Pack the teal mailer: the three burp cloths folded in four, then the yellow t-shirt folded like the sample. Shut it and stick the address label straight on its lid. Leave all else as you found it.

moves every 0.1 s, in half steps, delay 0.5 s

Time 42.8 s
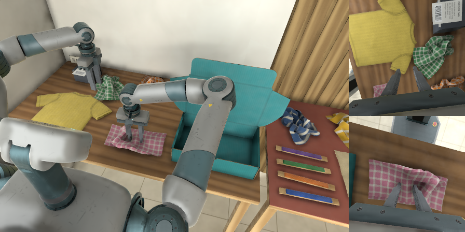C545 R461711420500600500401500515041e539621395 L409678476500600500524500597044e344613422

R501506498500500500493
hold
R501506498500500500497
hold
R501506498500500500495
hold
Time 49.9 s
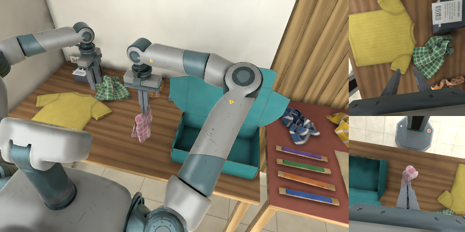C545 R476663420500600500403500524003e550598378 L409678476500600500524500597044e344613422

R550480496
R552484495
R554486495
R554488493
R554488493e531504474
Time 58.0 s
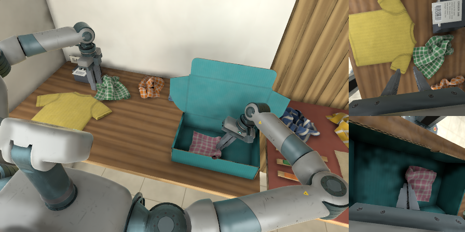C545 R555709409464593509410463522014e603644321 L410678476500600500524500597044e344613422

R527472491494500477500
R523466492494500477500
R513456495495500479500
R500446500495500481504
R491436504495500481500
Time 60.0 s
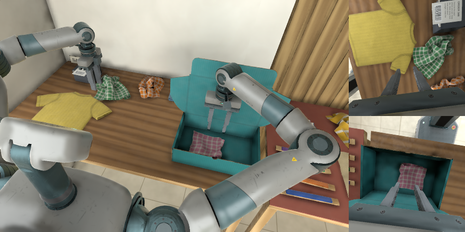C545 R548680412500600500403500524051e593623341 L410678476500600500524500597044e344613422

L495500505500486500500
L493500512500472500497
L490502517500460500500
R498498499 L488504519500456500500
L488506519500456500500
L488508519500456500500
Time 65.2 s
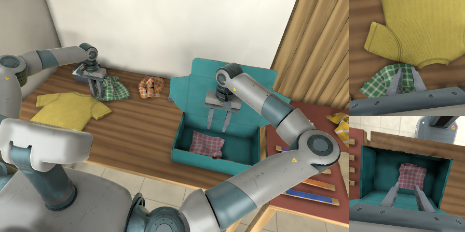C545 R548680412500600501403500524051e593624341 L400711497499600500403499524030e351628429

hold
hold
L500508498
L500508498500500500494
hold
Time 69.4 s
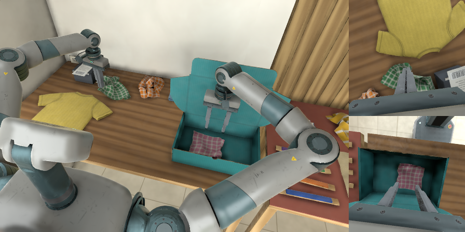C545 R545679412498600500405498532058e593623341 L408691496500600503412499548001e355618428

R462484497498528511500 L522434490510530500500e508470490
R464484496498528511500 L522436488510530500500
R463484499497530513500 L522434488508528500500
R463482499496532517500 L521434487506526501500
R463484499493532520500e500496500 L521434485507526502500
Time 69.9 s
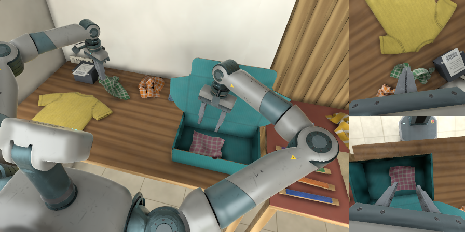C545 R537676413491600502415491552070e592621342 L413677495502600509425495566001e354612425

R465484498493532522500 L520434483507526502500
R464482496493530522500 L522432480507526504500
R462482495493530522500 L519432477505526505500
R462482495493530520500 L519432475505526505500e518468487
R462482497493532520500 L519434475505526503500e513468485
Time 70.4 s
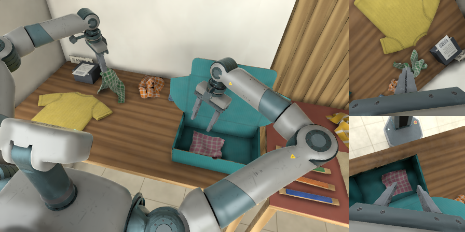C545 R529673412481598502430484570070e592621343 L418664493504599515440491579001e355606423

R463482499493532522500 L516434473507524502500
R465482498493532522500 L517436469507524502500
R465484498493532522500 L517436467507526504500
R465486498491532523500 L519440467505526505500
R465488500493530522500 L519442467505526505500
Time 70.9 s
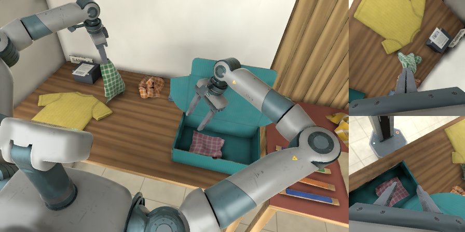C545 R522670412467594503450479584070e592621341 L422650489504598518456485589001e357599420

R467488500493530522500 L518446465505526503500
R467490502493530520500 L518450463507526502500
R467490502493530520500 L518452463507524502500e504476483
R468492504493526520500e504506491 L517456461505522503500
R470494505493520520500 L519458458503520503500
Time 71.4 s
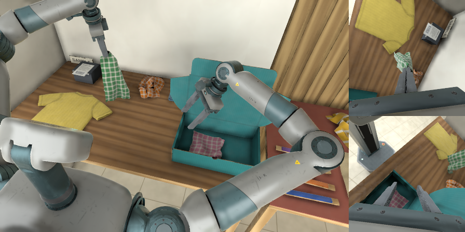C545 R515667412453588508475478594070e594623338 L426637482505597522474480594001e358593416

R472494505493514520500 L519460452501518504500
R473494507493512520500 L518462448501516504500
R472496505493512520500 L517462444501516504500
R472494505493512520500 L516464440501516504500
R472496503492512518500 L515464435501518504500
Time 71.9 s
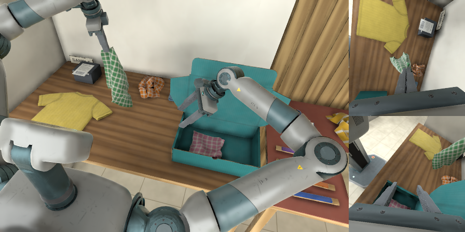C545 R508665413443581513497482598070e596624336 L431627475507597525491476597001e358588413

R472496505492512518500 L516466432501518504500e503474481
R472496505492512518500 L515468428501516504500
R474496504493512520500 L515470426501516504500
R476496504493512520500 L516472422501516504500
R476496504493512520500 L515476420499516504500
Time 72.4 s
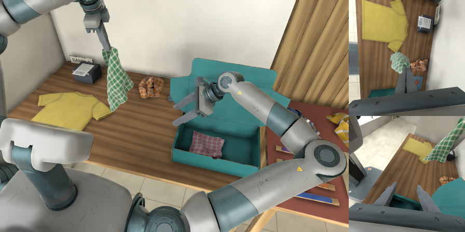C545 R503665414433573514508488599070e596628336 L435620463507597525503475597001e359583409

R474498504492512518500 L515478418499516504500e503478479
R476498504494512518500 L514480422501516504500
R484498502495508514500 L508484442501512504500
hold
R496498499499502502500
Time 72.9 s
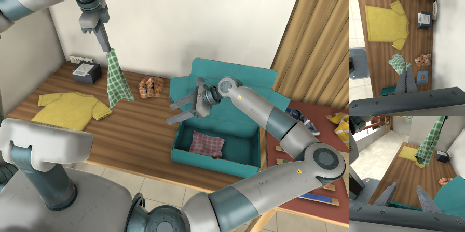C545 R498664416424563517518495598070e597631335 L438614448507597525516474595001e358578404

hold
hold
hold
hold
hold
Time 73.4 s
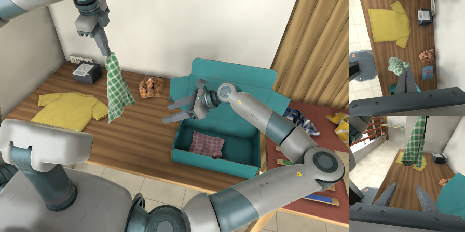C545 R495664416420557519524501597070e598634335 L441611438506597525523474594001e359575401

R496498499 L495500497
hold
hold
R497498497
hold
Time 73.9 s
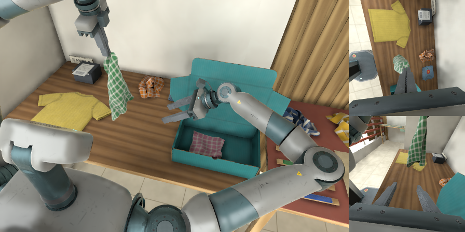C545 R495664416420557519524501597070e598634335 L441611438506597525523474594001e359575401

hold
hold
hold
hold
L498498499
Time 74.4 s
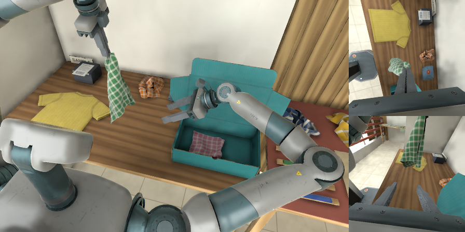C545 R495664416420557519524501597070e598633335 L440611438506597525523474594001e358575401

hold
hold
hold
hold
hold
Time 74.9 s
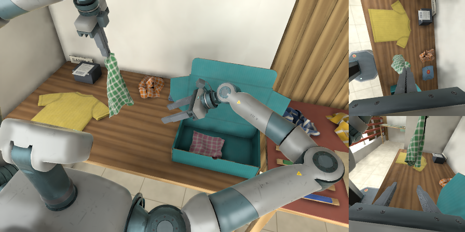C545 R495664416420557519524501597070e598633335 L440611438506597525523474594001e358575401

hold
hold
hold
hold
hold
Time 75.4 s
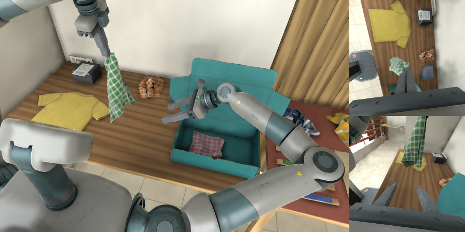C545 R495664416420557519524501597070e598633335 L440611438506597525523474594001e358575401

hold
hold
hold
hold
hold
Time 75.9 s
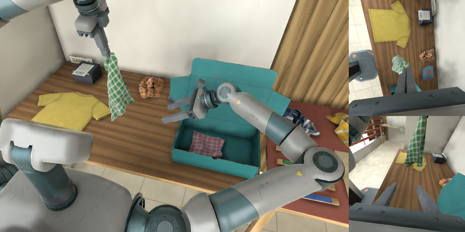C545 R495664416420557519524501597070e598633335 L440611438506597525523474594001e358575401

hold
hold
hold
hold
hold
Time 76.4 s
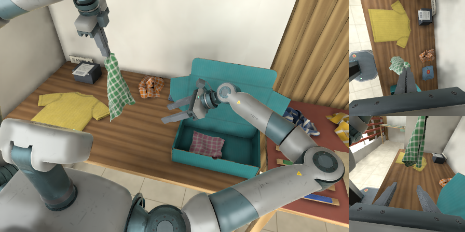C545 R495664416420557519524501597070e598633335 L440611438506597525523474594001e358575401

hold
hold
hold
hold
hold
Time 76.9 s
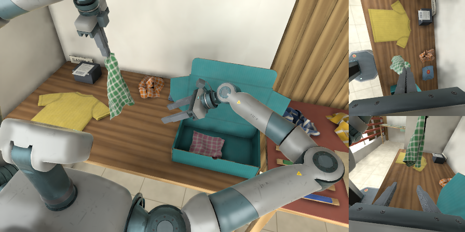C545 R495664416420557519524501597070e598633335 L440611438506597525523474594001e358575401

hold
hold
hold
hold
hold
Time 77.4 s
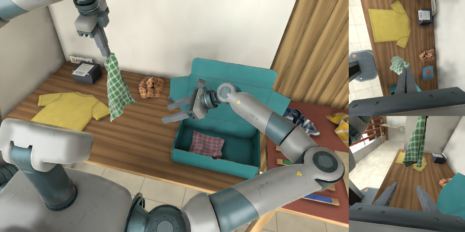C545 R495664416420557519524501597070e598633335 L440611438506597525523474594001e358575401

hold
hold
hold
hold
hold
hold
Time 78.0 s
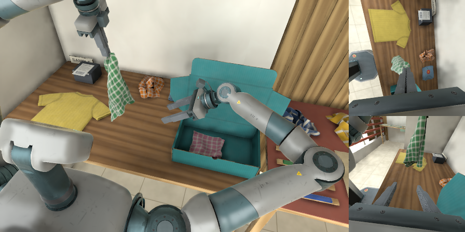C545 R495664416420557519524501597070e598633335 L440611438506597525523474594001e358575401

hold
hold
hold
hold
hold
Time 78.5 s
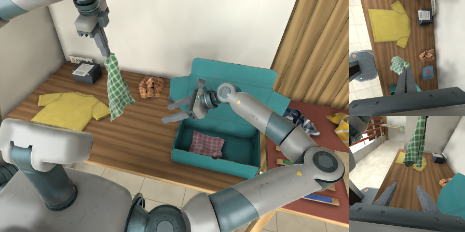C545 R495664416420557519524501597070e598633335 L440611438506597525523474594001e358575401

hold
L498498499500508502500
L498498499501516504500
L498498499501520504500
L498500499501524506500
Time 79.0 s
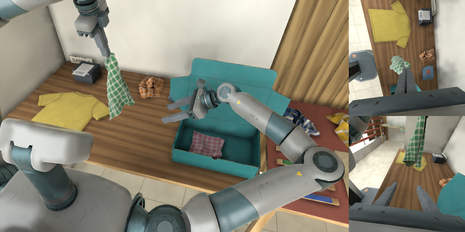C545 R495664416420557519524501597070e598633335 L440611438506597525523474594001e358575401

L498500499502528508500
L497498497504534509500
L497498497504538509500
L497498497502540510500e500508508
L498498499502542510500
L498498499502542510500
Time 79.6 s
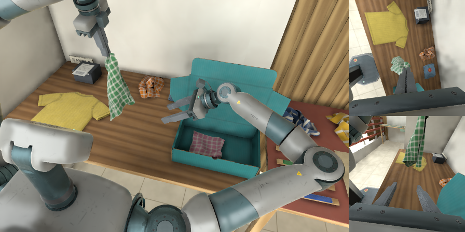C545 R495664416420557519524501597070e598633335 L440611438506597525535475590001e359576403

L498498499502542510500
L498500499502540510500
L498498499502540510500
L498498499503540512500e504506507
L498498499503542512500e501496498
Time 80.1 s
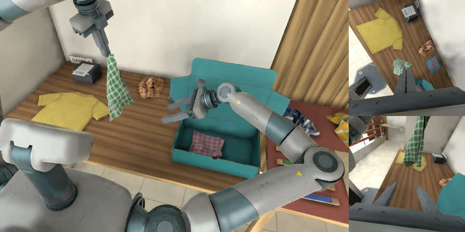C545 R495664416420557519524501597070e598633335 L440611438506597525560476576001e359578404

L497498497505542511500e500490490
L497498497504540509500
L495498497502540510500
L498498499502540510500e504506507
L498500500502540510500
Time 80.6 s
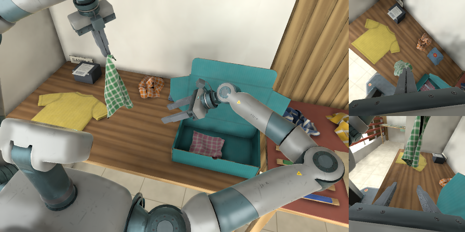C545 R495664416420557519524501597070e598633335 L440611438506597525582481554001e359579406

L498500499502540510500
L497498497502540510500e502500501
L497498497502536510500e501494494
L498498499504530507500
L498498499504526507500e501496496
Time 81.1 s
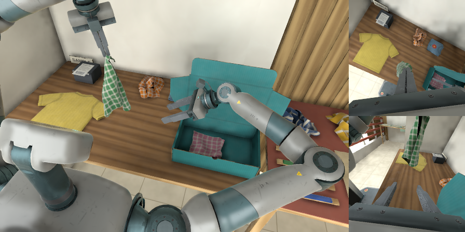C545 R495664416420557519524501597070e598633335 L440611438507597525595487527001e359579406

L498498499501522506500
L498498499501516504500
hold
hold
hold
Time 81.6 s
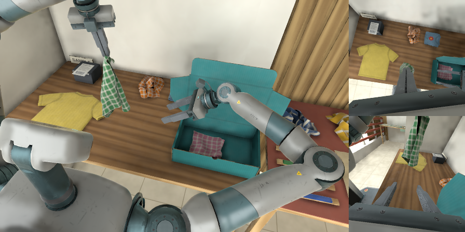C545 R495664416420557519524501597070e598633335 L440611437506597525600493501001e359578405

hold
hold
hold
hold
hold
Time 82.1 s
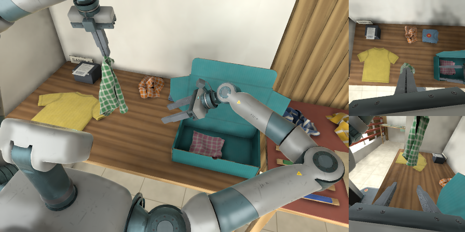C545 R495664416420557519524501597070e598633335 L440611438506597525600495492001e359578405

hold
hold
hold
hold
hold
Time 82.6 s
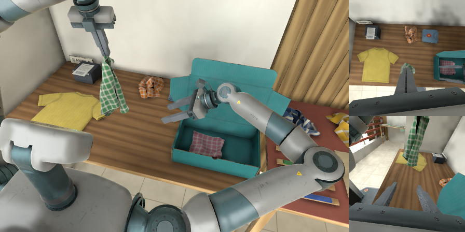C545 R495664416420557519524501597070e598633335 L440611438506597525600495492001e359578405

hold
hold
hold
hold
hold
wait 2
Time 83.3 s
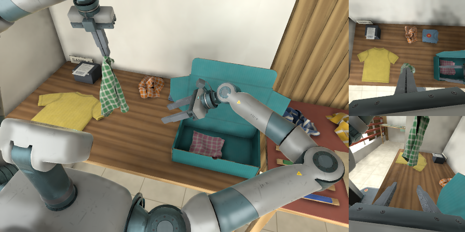C545 R495664416420557519524501597070e598633335 L440611438506597525600495493001e359578405

hold
L498498499500494498500
L498498499500488498500
L498498499499484496500
L497498497499482496500
L497498497498474492500
L497498497498466490500e498494492
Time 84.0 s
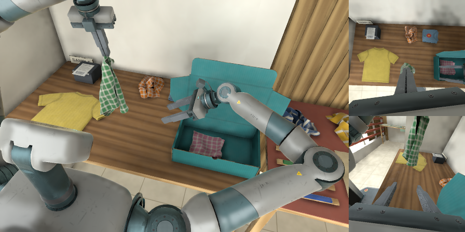C545 R495664416420557519524501597070e598633335 L440611438506597525600495493001e359578405

L498500499495460487500
L498500499495456487500
L496500499495456487500
L498498499497456486500e496490491
L498498499497456486500
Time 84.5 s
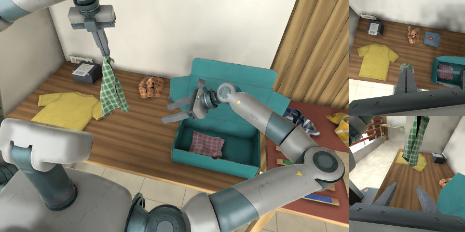C545 R495664416420557519524501597070e598633335 L440611438506597525599491509001e359577404

L497498497497456486500
L497500497495456487500
L498500499495456487500
L498498499495456487500e498492490
L498498499497456486500
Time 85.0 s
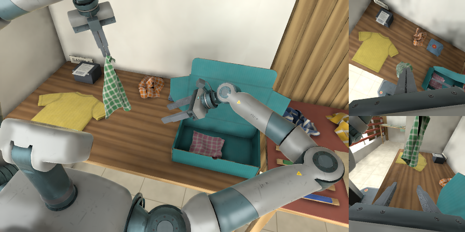C545 R495664416420557519524501597070e598633335 L441611438508597524590483540001e358576402

L498498499497456486500
L498498499495456487500
L496498499493456487500
L498498499493456487500e500492492
L498498499492454485500
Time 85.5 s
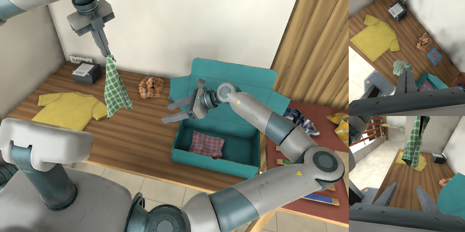C545 R495664416420557519524501597070e598633335 L440612438509597523570477567001e357574400

L499498496492454485500
L497498497490454486500
L498498499491456488500
L498498499491456488500e500492490
L498500499493456487500
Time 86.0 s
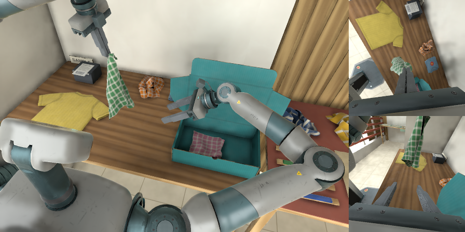C545 R495664416420557519524501597070e598633335 L440612438511597522543475587001e356572398

L497498497492456485500
L497498497490456486500
L498498499490456486500
L498498499490454486500e498492490
L498498499491454488500
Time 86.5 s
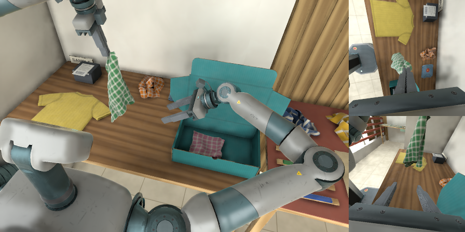C545 R495664416420557519524501597070e598633335 L440612438513597520510478597001e355571396

L498498499491454488500
L498500499491456488500
L498498499489456488500
L498498499487456489500e504494491
L498498499485456489500
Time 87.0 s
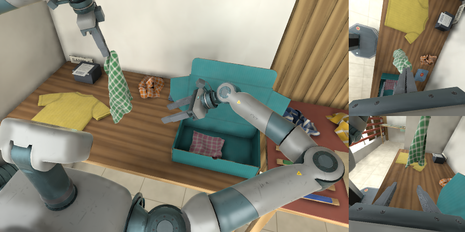C545 R495664416420557519524501597070e598633335 L440611438517597519476486596001e353569393

L497498497485456489500
L497498497487456489500e501502504
L498498499487456489500e497510513
L498498499487456489500
L498500499485456489500
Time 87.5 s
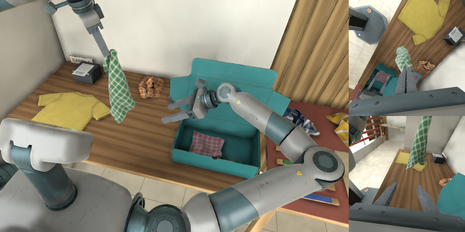C545 R495664416420557519524501597070e598633335 L440612438519597516445497584001e353568391

L498498499485456489500
L497498497485456491500e496508509
L498498499485454491500
L498500499485454489500
L498500499485456489500
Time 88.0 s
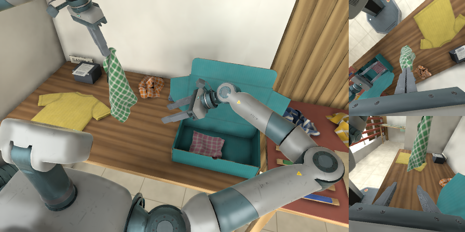C545 R495664416420557519524501597070e598633335 L440612438522597513422509562001e352569392

L497498497485456491500e496510509
L497498497484456494500e502514516
L498498499483456496500
L498498499483458496500
L498498499483458496500
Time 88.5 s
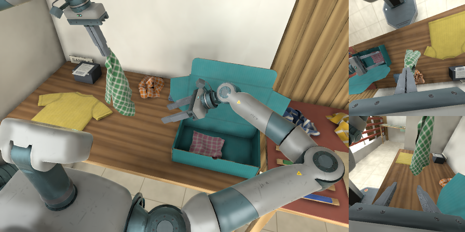C545 R495664416420557519524501597070e598633335 L440612438525596510407521532001e351569392

L497498497483458496500e504504509
L497498497482456494500e504510516
L498498499480456495500
L498500499480456495500
L500498498483458496500e503508512
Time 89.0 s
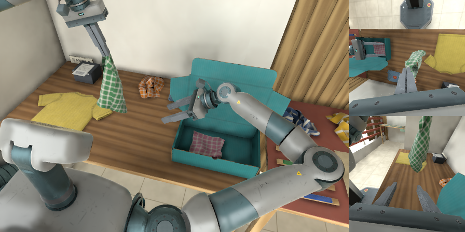C545 R495664416420557519524501597070e598634335 L440612438526596506403526498001e351570393

L499498496483458496500e500512516
L497498497483458496500
L498498499481456497500
L498498499483458496500e498508507
L498498499487470497500
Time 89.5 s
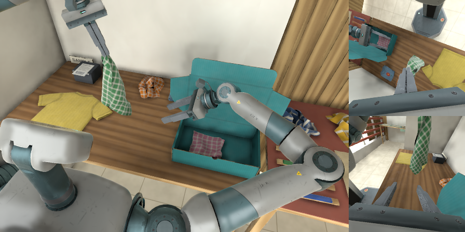C545 R495664416420557519524501597070e598633335 L440612438528596501411526462001e351572395

hold
hold
hold
hold
L500500498498492500500
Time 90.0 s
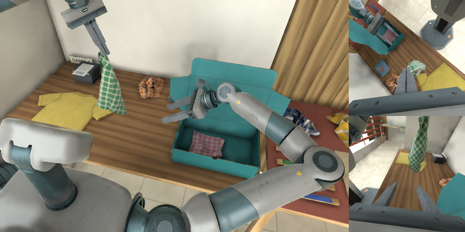C545 R495664416420557519524501597070e598633335 L440611438531595498426522437001e350573396

L500500498494486501500
L500498498490480500500
L499498496490480500500e508504508
L497498497492486500500
L497500497496492501500
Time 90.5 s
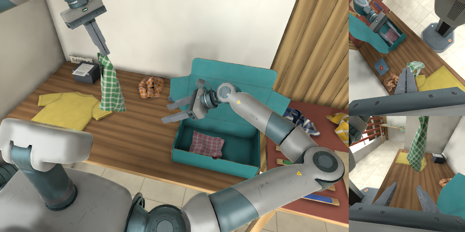C545 R495664416420557519524501597070e598633335 L440612438531595497428522434001e350573397

L498498499
hold
hold
hold
hold
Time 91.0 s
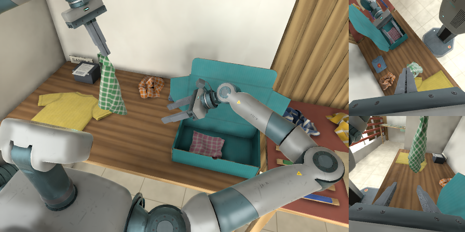C545 R495664416420557519524501597070e598633335 L440612438531595495436517425001e351574397

hold
hold
hold
hold
hold
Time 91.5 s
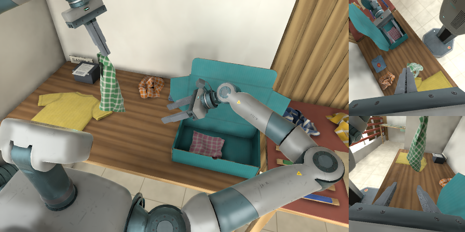C545 R495664416420557519524501597070e598633335 L440612438530595495436517425001e351573397

hold
hold
hold
hold
hold
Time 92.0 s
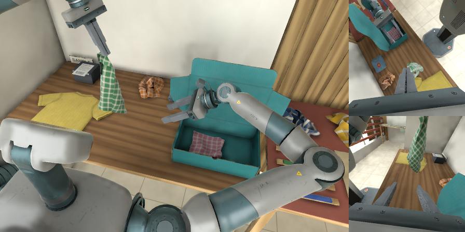C545 R495664416420557519524501597070e598633335 L440612438530595495436517425001e351573397

hold
hold
hold
hold
hold
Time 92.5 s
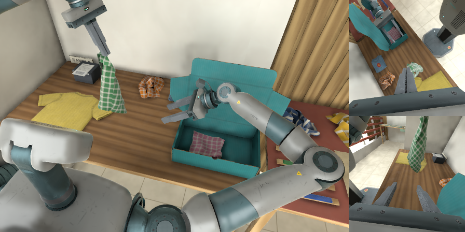C545 R495664416420557519524501597070e598633335 L440612438530595495436517425001e351573397

hold
hold
hold
hold
hold
